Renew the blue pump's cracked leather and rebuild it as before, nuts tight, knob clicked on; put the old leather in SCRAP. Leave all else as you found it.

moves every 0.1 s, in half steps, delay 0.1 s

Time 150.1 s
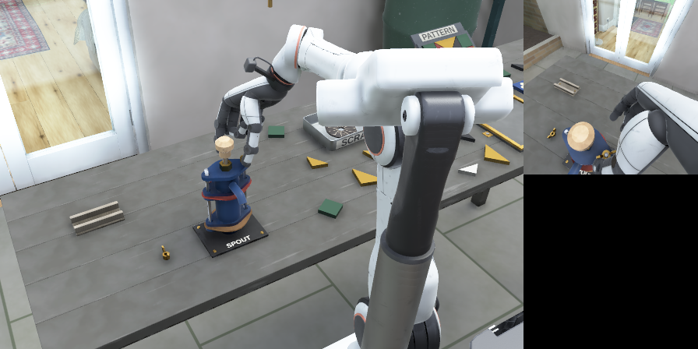C539 R482688503477588458442523578057t519511676i521616678m509562605r486557594l470555585e550609409

R482498528500506500500t504506501
R496500534500506500500t502508500
R513500535500506500500t501509500
R527500528501506502500t498508500
R539498520503506501500t497506500
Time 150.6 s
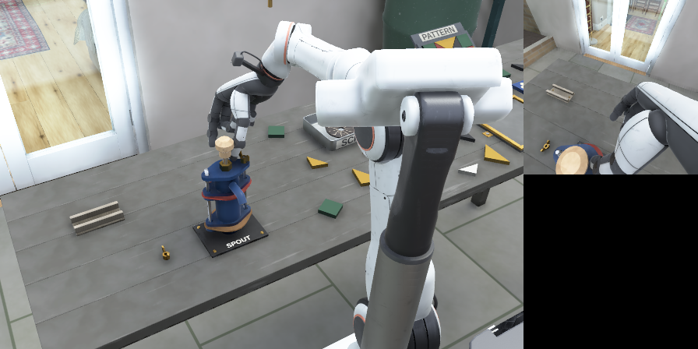C539 R479688511475587458447524581052t526516677i521616678m509562605r486557594l470555585e548610415

R542500506502506499500t496503500
R542500492500506500500t495500500
R535498477501504502500t495498500
R524498468500504500500t496496499
R509498466500504500500t497494499
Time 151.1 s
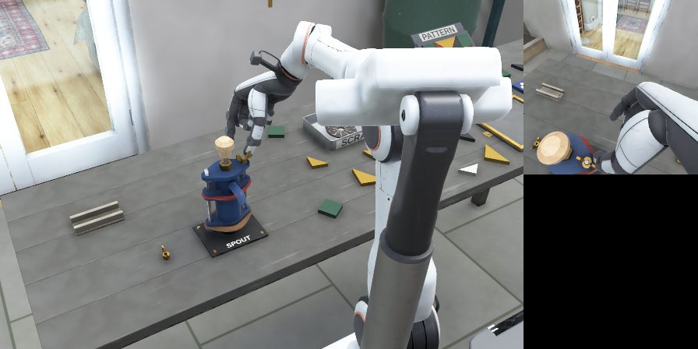C539 R488688510472587460451523584044t521524677i521616678m509562605r486557594l470555585e551608409

R496500467500506500500t499492500
R482498471500506500500t501492500
R470498479499504498500
R465498494499504498500t504495500
R465498508500506500500t505498501
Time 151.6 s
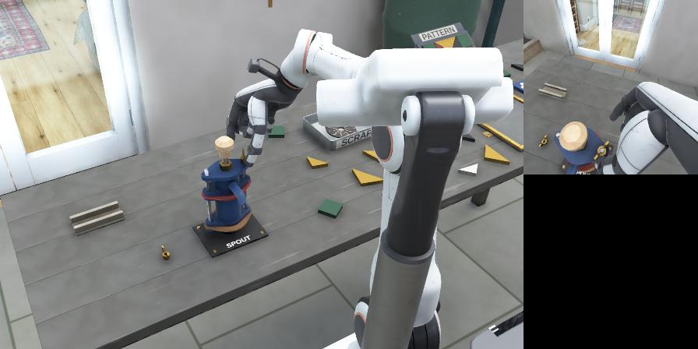C539 R486688504471588462455523586053t517515676i521616678m509562605r486557594l470555585e552607403

R471498521501506502500t506501501
R481498529500506500500t505504501
R496498534500506500500t504507501
R512498533501506502500t502509500
R527500528501506502500t500509500
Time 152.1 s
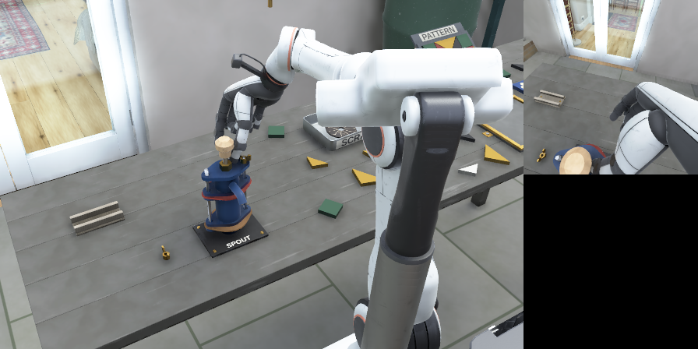C539 R479688509469587463460524588058t524510677i521616678m509562605r486557594l470555585e549608408

R537500517502506499500t497508500
R543500504502506499500
R543500489501506502500t494503500
R535500477501504502500t494500499
R524498468500504500500t495497499
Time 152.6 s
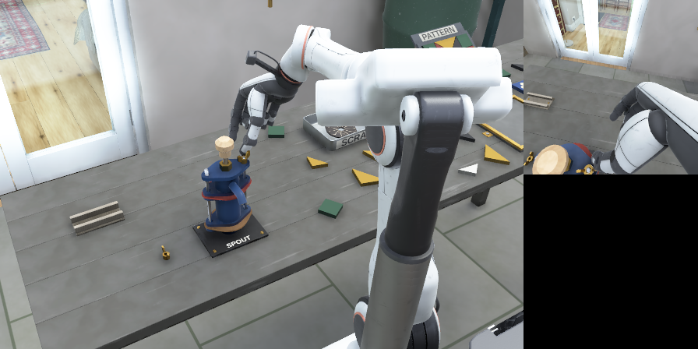C539 R488688513466587465465523591046t524522677i521616678m509562605r486557594l470555585e551608407

R508498464499506498500t497495500
R494498466t498492500
R482498471500504500500t500492500
R472498482500506500500t502492500
R466498496500506500500t504494501
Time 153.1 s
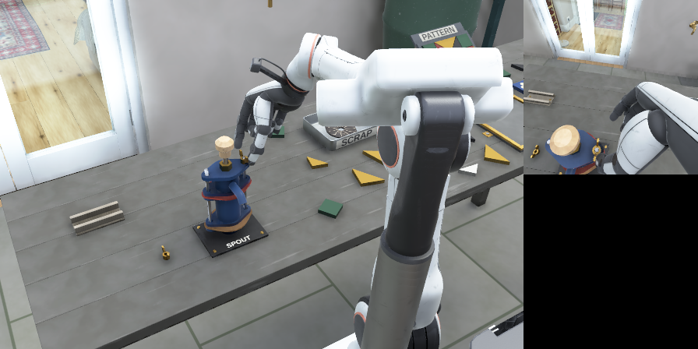C539 R489688505465588467470523593050t517518676i521616678m509562605r486557594l470555585e553607398

R466500510500506500500t505497501
R472500520t506500501
R483498525t505503500
R495498525t504505500
R503498524t502507500
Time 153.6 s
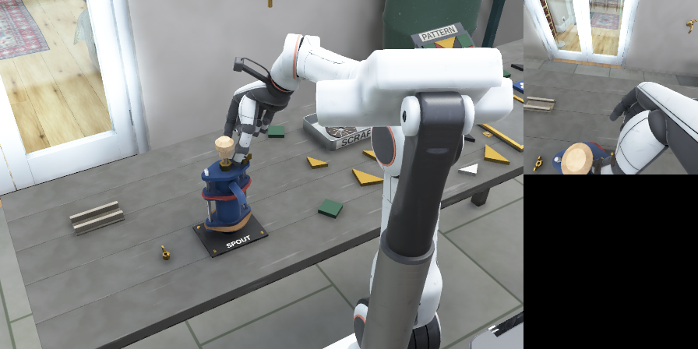C539 R482688508464588468473523593058t522510677i521616678m509562605r486557594l470555585e551607403

R510500520t501509500
R512498519t499510500
R510500512t497509500
Rt496507500
R506500501t495505500
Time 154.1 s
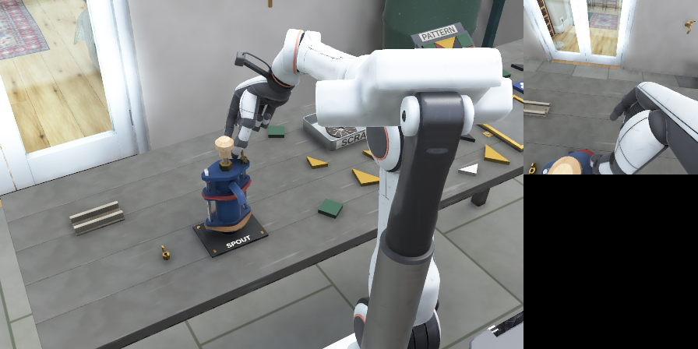C539 R483688512464587468474523594051t526517677i521616678m509562605r486557594l470555585e551608405

Rt494504499
Rt493503499
hold
Rt494501500
Rt494501500
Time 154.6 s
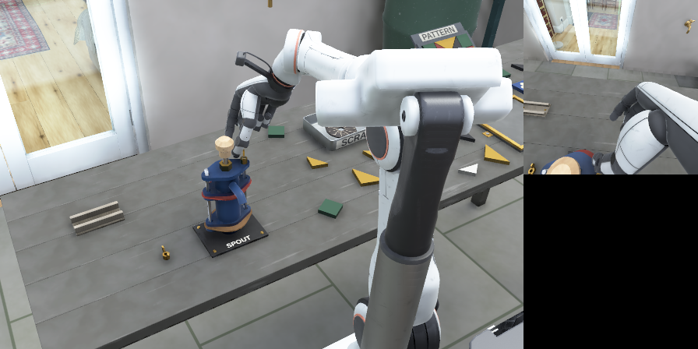C539 R483688512464588468474523594048t523520676i521616678m509562605r486557594l470555585e551608405

Rt494500500
hold
hold
R503498498t495500500
R501480494t495499500
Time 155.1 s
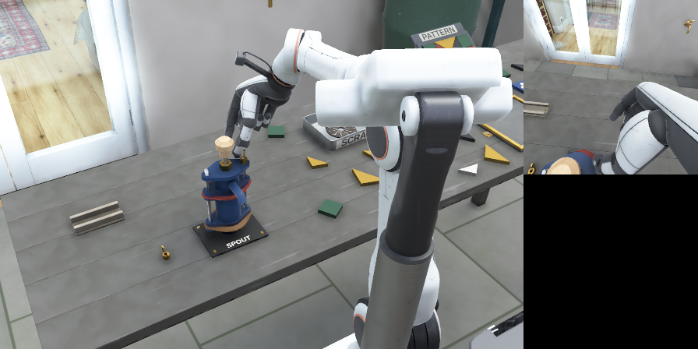C539 R483688513464588468474523594049t522519677i521616678m509562605r486557594l470555585e551608405

R501458490t498502499i500497500
R516434488505498497500t502505493i500492490
R530424481511496491500t504510485i501488483
R523432466517494482500t504509487i501493491
R506448451523492476500t502504501i500500506m500500498r500500498l500500498
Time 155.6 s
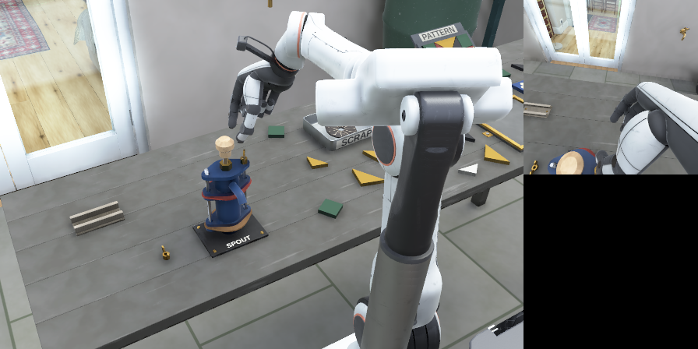C539 R486676510467590471474520594037t521526669i522606668m509562605r486557594l470555585e552607399

R497456443526490474500t501510493i502492495m500499500r499500500l500500501
R495458441525490472500t501504492i501496491m500500501l500500501
R491462442525490472500t499498491i500502492m500500501r500500501l500500501
R480468444522490472500t500494497i499504497
R463476446519488471500t501496500i500501498
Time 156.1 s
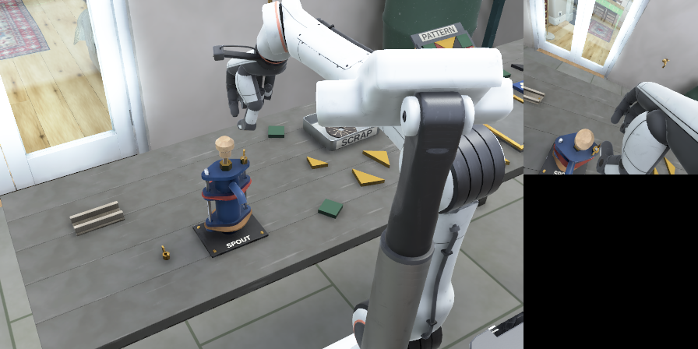C539 R487664497491599492469505595026t524534657i523601660m509562606r486557594l470555585e560606382

R444488446518486469500t500499500
R424498444516486469500t499500500
R411506446513486468500
R408516450513486468500
R411532450513486468500
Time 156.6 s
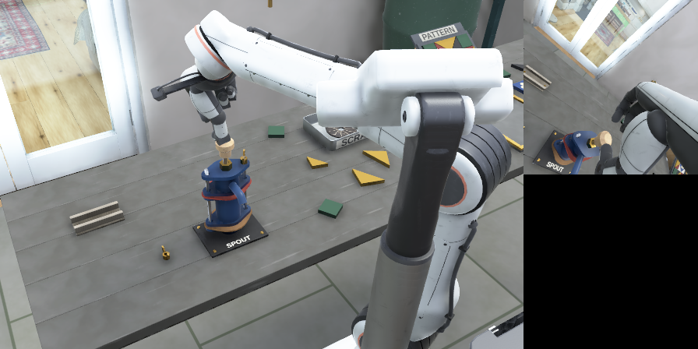C539 R472661483519598511459498591030t523531657i523602658m509562605r486557594l470555585e560606386

R421558455512490471500
R436584463512492474500
R456602476509494477500
R471608485508496483500
R481610489506498487500
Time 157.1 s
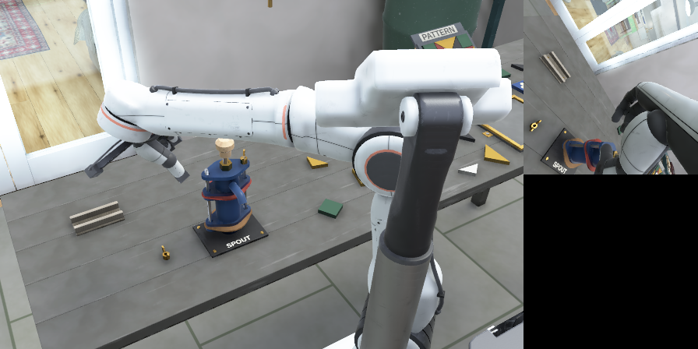C539 R454678473543587525451499587030t523531657i523602658m509562605r486557594l470555585e543607394

R484610489507500488500
R485612491507500488500
R484612489507498488500
R485608491507498488500
R487604491505498490500
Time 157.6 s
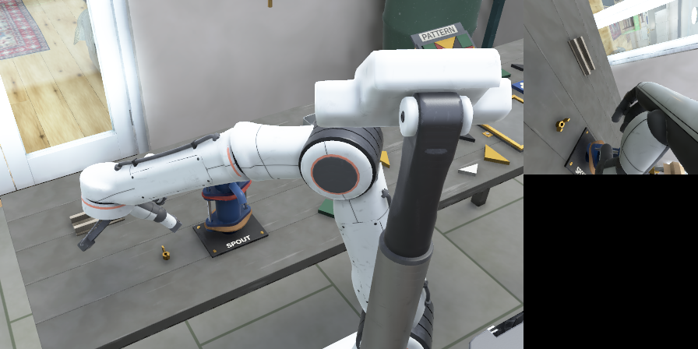C539 R449708471554578531450500587030t523531657i523602658m509562605r486557594l470555585e525612398

R494584494504500495500
R501556497
R503526498
R503508501
hold
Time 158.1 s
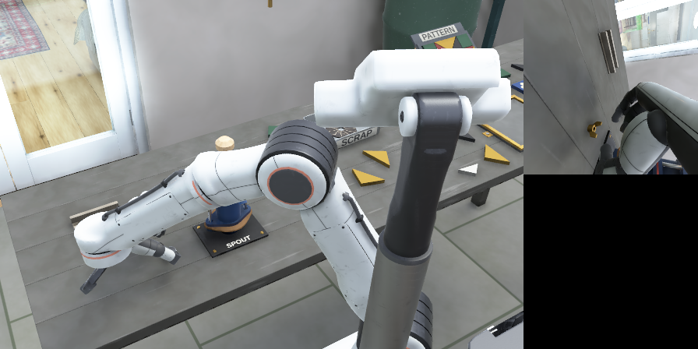C539 R447728470558574534450500587030t523531657i523602658m509562605r486557594l470555585e513618400

hold
hold
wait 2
R503496501
hold
hold
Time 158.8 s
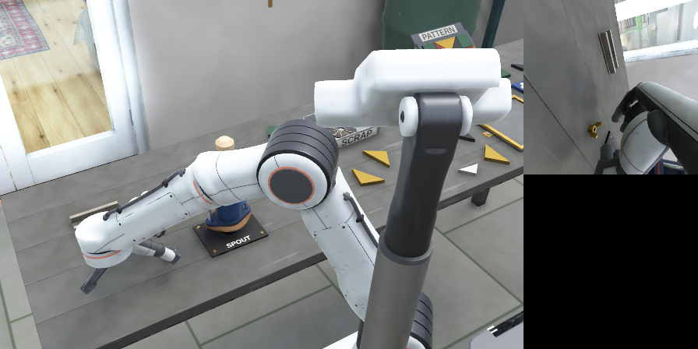C539 R447728470558575534450500587030t523531657i523602658m509562605r486557594l470555585e513618400

hold
R502518499500498500500
R501536497499496498500t501503498i501497498
R501540497t501505498i501495498
R502530499
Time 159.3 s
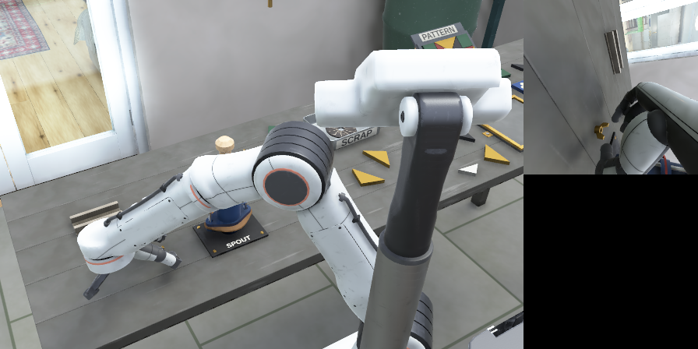C539 R447733470558574534448501586028t523532655i523600657m509562605r486557594l470555585e511619400

R503516501i500495500
Rt500503500i500495500
Rt500505500i500495500
R502498499i501495500
Rt500501500i500495500
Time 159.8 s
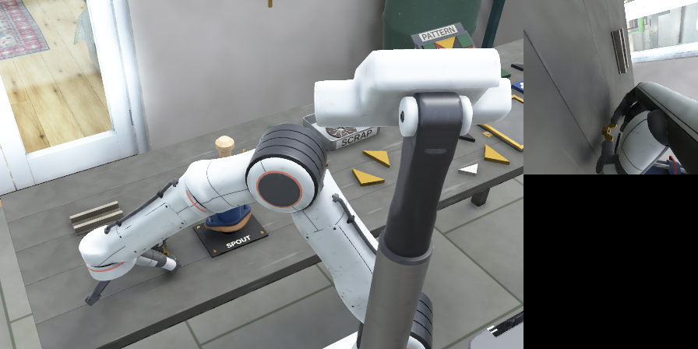C539 R447736470558574534448501586017t524539655i524593657m509562605r486557594l470555585e509620401

Ri500498499r500500499l500500499
R503494501t501502499i501497498m500500496r500500496l501500496
R503476501t501504498i501497498m500500495l501501496
R504450500501502502500t501506498i501495498m500500495r500500496l501501496
R506420501501506502500m500500495r500500496l501501496
R508398505500510500500t500504499m500500496r500500496
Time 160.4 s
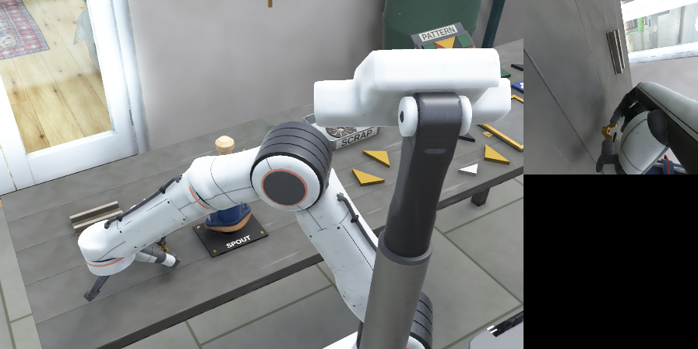C539 R447729470558574534449500586017t524539654i525592656m509562600r486557589l470556580e514617400

R510390505500512500500m500500496r500501496l500501497
R510386505500512500500m500500496r500501496l500501497
R509388503500512500500m500500496r500501496l500501497
R509388506500512500500m500500496r499501496l500501497
R514388510499512498500m500501496l500501497
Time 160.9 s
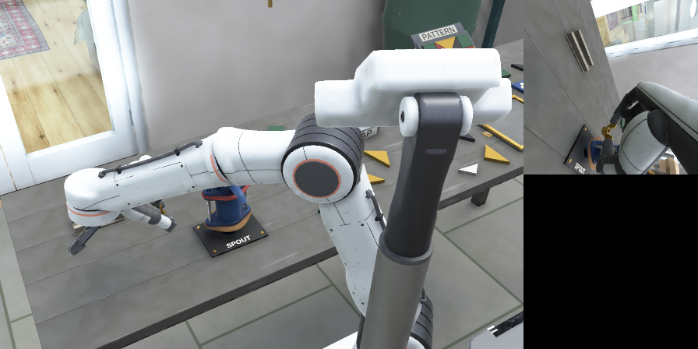C539 R449702471559575529457499590017t524539654i525592656m509562593r486558583l470558575e522613398

R524394515499512498500r499502498l500501498
R548418531501510497500
R571446547502506499500
R586478556m500501499r500502499
R586498556
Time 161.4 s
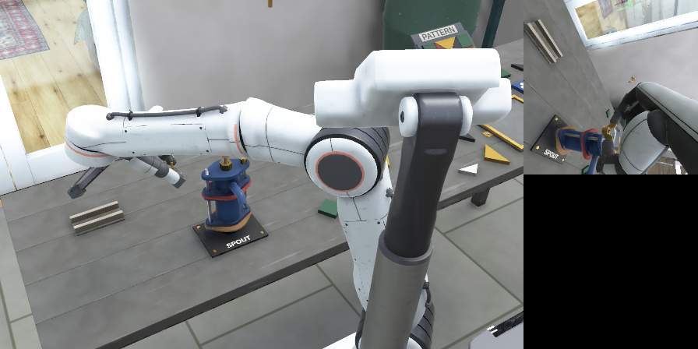C539 R461678479561576523466499594017t524539654i525592656m509563589r486560580l469559572e534609398

R560518538
R532526520
R512520507
R504506502502500499500
hold
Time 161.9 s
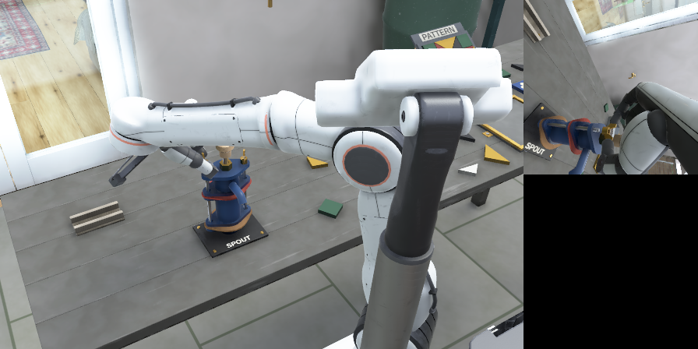C539 R472682486562575523466500594018t524539654i525592656m509564589r486561579l469559572e538608397

hold
R502500499
R504504500
R506508501
R506508501501502502500
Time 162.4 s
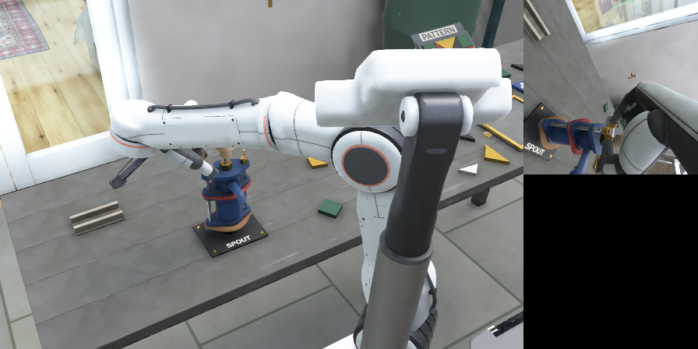C539 R472683486562575523466499594018t524539654i525592656m509564589r486561579l469559572e538608397

R503508501
R503510501
R503510501
R503510501
R502508499
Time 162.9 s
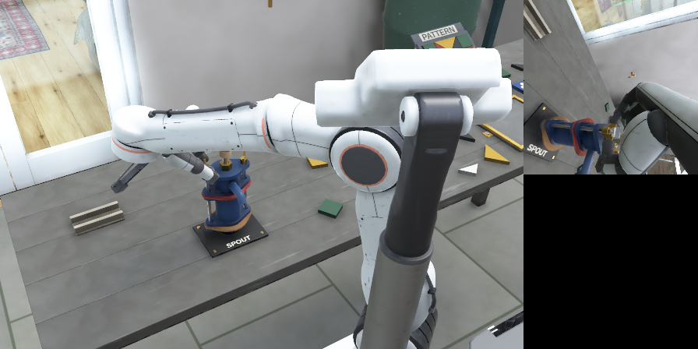C539 R472686487562575523467499594018t524539654i525592656m509564589r486561579l469559572e538608398

R503506498
hold
hold
R503496501i500497499
Rt500501500i500499500
Rt500499500i500501500
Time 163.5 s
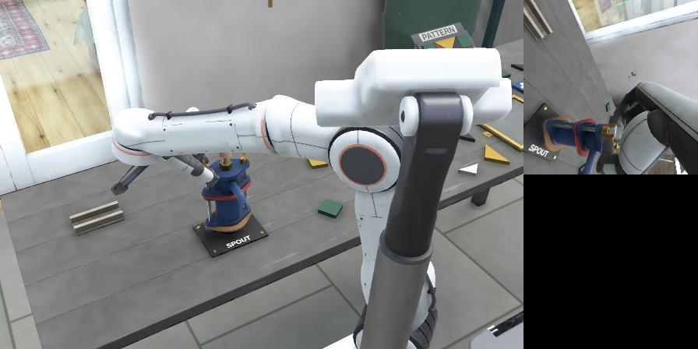C539 R472687486562575523467499594020t524537655i524593657m509564589r486561579l469559572e537608398

Rt500499500i500501500
Rt500498500i500502500
Rt500498500i500502500
Rt499494500i499506500m500499503r500499502l500499502
Rt496490509i497511508m500499508
R504498502495502503500t496489517i497515518m500497510r500497508l501497507
R503498508489504509500t498487519i498515519m500499510r500498506l501498504
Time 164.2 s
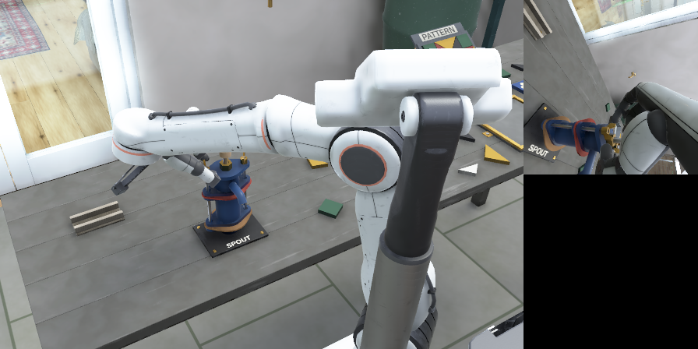C539 R472687486562576522467499594033t522529660i522603663m509562594r486560582l469558574e538608398

R503496515483508514500t502492512i500509511m500500508l502497505
R504494517478510517500t501496505i500504504r500500503l501498504
R504494517476510518500t501500501m500500503
R505496518475510521500t499498500r500500503l500500503
R503498519475510521500m500500501r500500503
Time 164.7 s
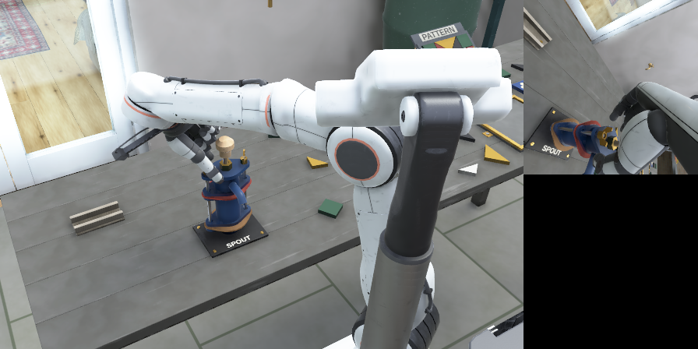C539 R472687490550587500474515596049t522519676i521616679m509561605r486558590l470554582e537609401

R504496521479510518500r500500503l500501502
R501498528486508511500r500500503
R501500531494504506500
R489502509l501500501
R479500485501498502500
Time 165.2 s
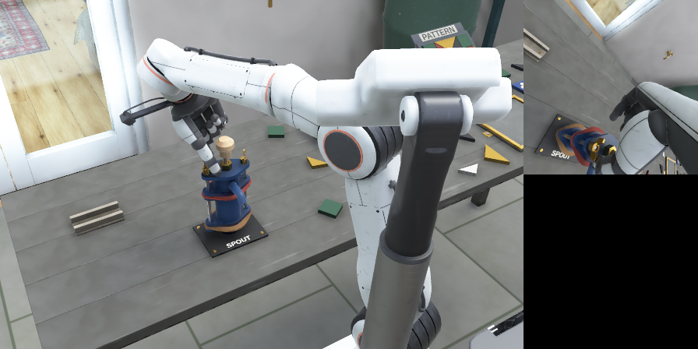C539 R470687495541590487478524595051t520517676i521616679m509562605r486558594l470555584e535611407

R468500483
R461498494t504500501
R462498510500500500500
R468500521500498500500t505503501
R482500528t503505500
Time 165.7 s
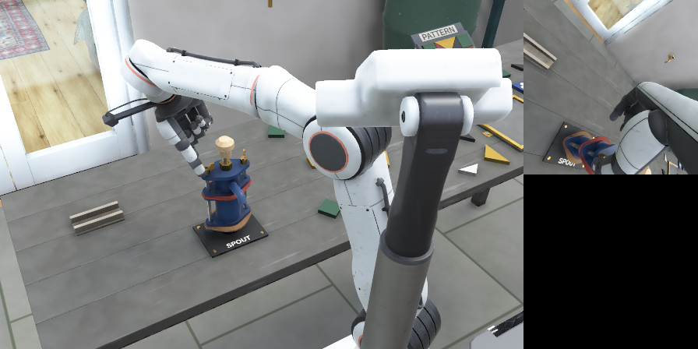C539 R462687495541590487477524594055t521513677i521616679m509562605r486558594l470555585e530612409

R497498533t502506500
R512498533501498502500
R526498529t499505499
R539498516t497503499
R544498502502498499500t496502499
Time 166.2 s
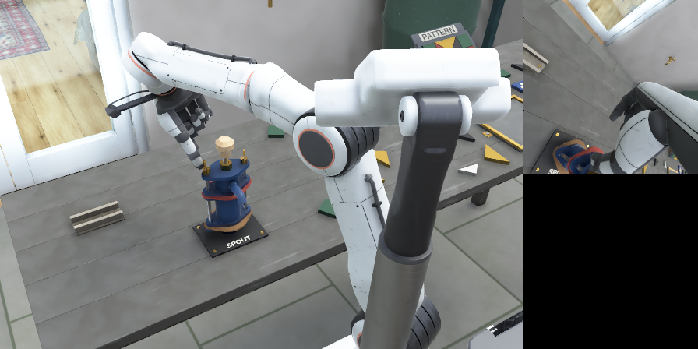C539 R463687503541590487476524594049t526519677i521616679m509562605r486558594l470555585e527614413

R543498489t495500500
R533500477500496500500t495498500
R523498469t496496500
R511498462t497495500
R495500463500498500500t497492501
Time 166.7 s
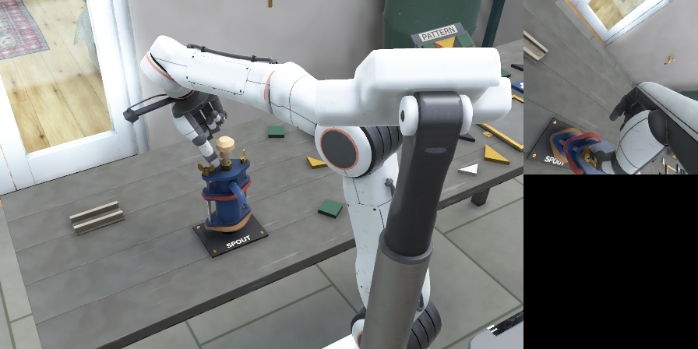C539 R471687497542590489474524594046t520522676i521616679m509562605r486558594l470555585e535610407

R479500468t499492501
R468500480500498500500t502494501
R461500492
R464500507t505498500
R470498517500500500500t505501500
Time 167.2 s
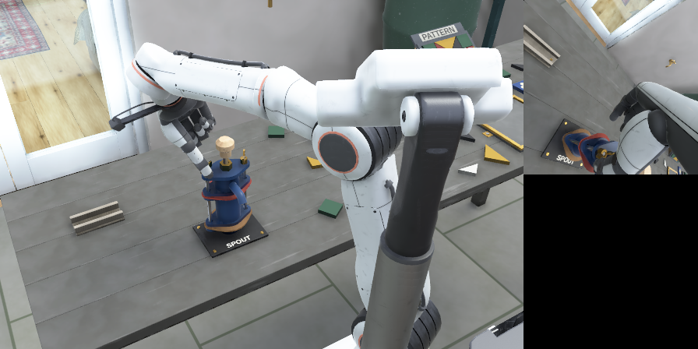C539 R463688494542590489472524593056t518511677i521616679m509562605r486558594l470555585e531612408

R484498515t505503500
Rt503505500
Rt502506500
Rt501507499
Rt501507499
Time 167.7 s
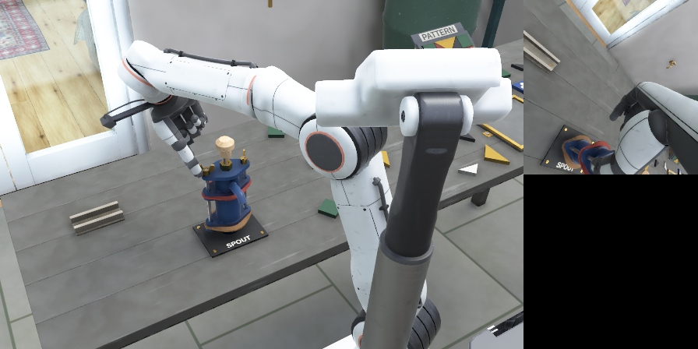C539 R460688495542590489472524593055t523512677i521616679m509562605r486558594l470555585e529613410

Rt500507499
Rt500506500
Rt499505500
R502498503
R496498517500498500500
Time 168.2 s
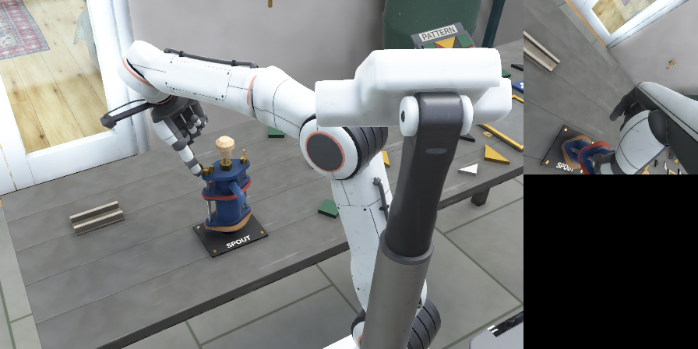C539 R460687496542590490472524593050t523517676i521616679m509562605r486558594l470555585e529613410

R497498528t498503500
R508498531498498501500
R524500527
R538498518501498502500t497501501
R541498505
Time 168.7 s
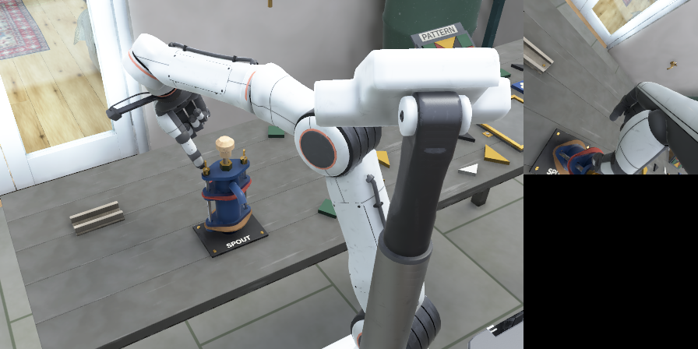C539 R463688503542590489471524592047t522521676i521616679m509562605r486558594l470555585e529614412

R541498490t497498500
R535500480500498500500t497496500
R525498469500496500500t497495500
R511498465t498494500
R498500463t497491500
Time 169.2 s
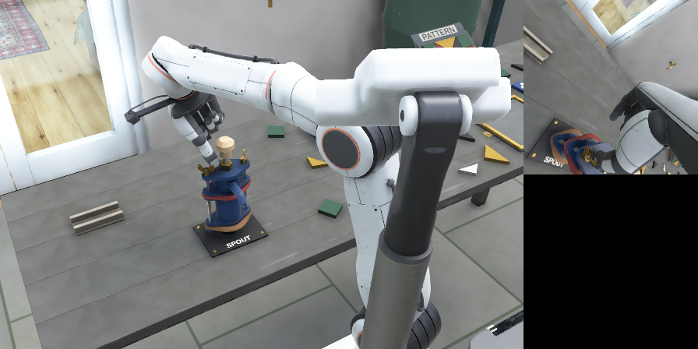C539 R470687497542590491469524592046t520522677i521616679m509562605r486558594l470555585e536610406

R482500469500498500500t499492500
R470498479t502493500
R462500489500498500500t503495500
R461500502t505498500
R466500514t505501500
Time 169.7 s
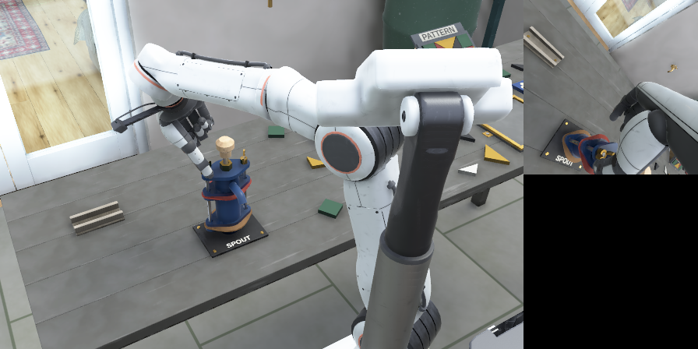C539 R463688493542590491467524591057t517511677i521616679m509562605r486558594l470555585e534611406

R476498525500498500500t505504500
R490498533t503506500
R506498534t502507500
R519498530t500508500
R533498522501498502500
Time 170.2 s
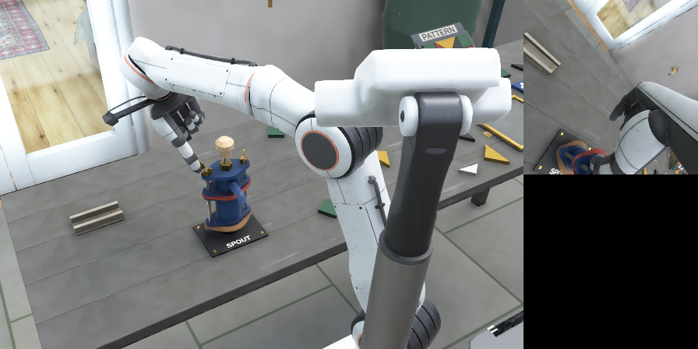C539 R460688501542590491467525591053t526515677i521616679m509562605r486558594l470555585e528614412

R543498511t496505500
R544498495
R540498484500498500500t494500500
R528498473500496500500t496497500
R517498468t496496500
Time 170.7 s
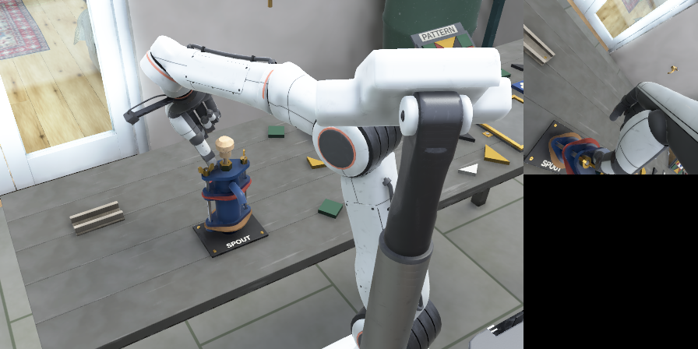C539 R469688500542590492466524591046t522522677i521616679m509562605r486558594l470555585e534611409

R502500463t497493500
R487500465500498500500t498491500
R473500472t501492500
R463500483500498500500t503494500
R460500497t504497500
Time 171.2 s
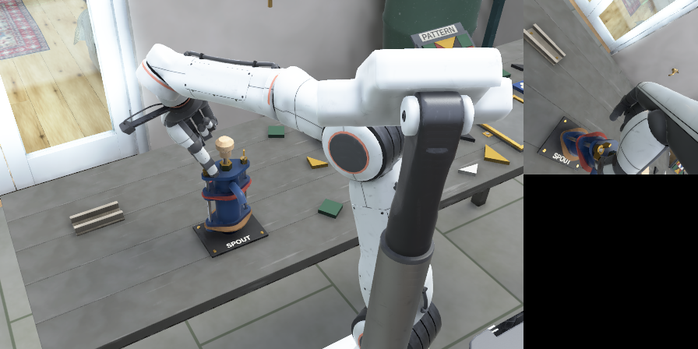C539 R466688493542590493464524590053t516515676i521616679m509562605r486558594l470555585e536610405

R463500509t505500500
R472500523500498500500t505503500
R484498531t504505500
R501498535t502506501
R515498531t500507501
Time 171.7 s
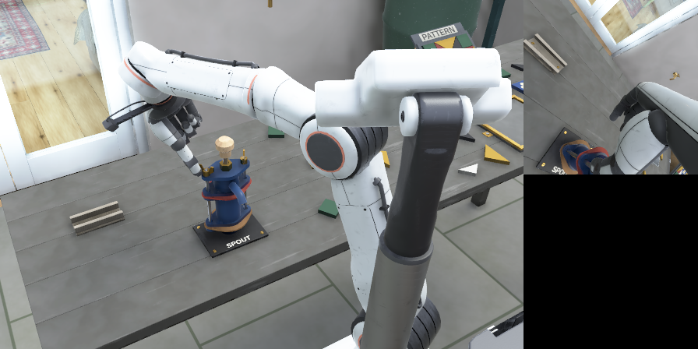C539 R458688498543590493462524589056t524512676i521616679m509562605r486558594l470555585e529613411

R528498525501498502500t499507500
R539498516t497507500
R544498502
R543498489500496500500t495501500
R534502476t494497500
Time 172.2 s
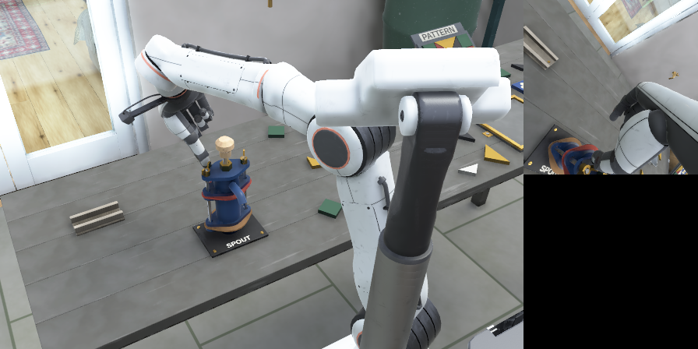C539 R466688502542590494462524589046t524522677i521616679m509562605r486558594l470555585e532612410

R519500466t496496500
R506500465t497495500
R497500466t497491500
R490500473t500491500
R485500481t503492500
